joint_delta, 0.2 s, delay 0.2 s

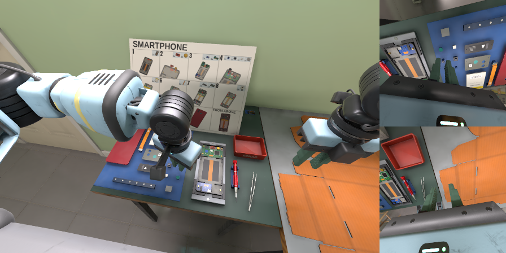R joints 149 55 -111 123 -78 82 66, 436 -243 118, 0 0 -100, -1 -100 0, 30. L joints 123 27 -95 119 86 -87 67, 416 74 45, 3 1 -100, 42 91 3, 12. Torso joints 309. Base. Head 9 49. Camera 222 12 443, 65 10 -75, 15 -99 0

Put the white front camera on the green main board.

R502500501500501501500500 L492569496569499510736500 T498 B500500500 E500500
